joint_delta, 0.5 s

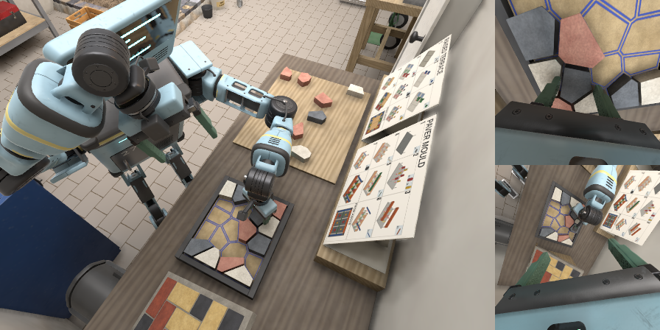R joints 157 8 -77 61 -62 102 -89, 471 12 495, 19 31 -93, 39 85 36, 110. L joints 105 33 -76 94 -99 98 -30, 536 160 64, 0 0 -100, -100 -1 0, 63. Torso joints 411. Base. Camera 819 -101 927, -44 34 -83, 62 78 -1

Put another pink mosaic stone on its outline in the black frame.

R500500500500500500500500 L502609526598531520478512 B500500500
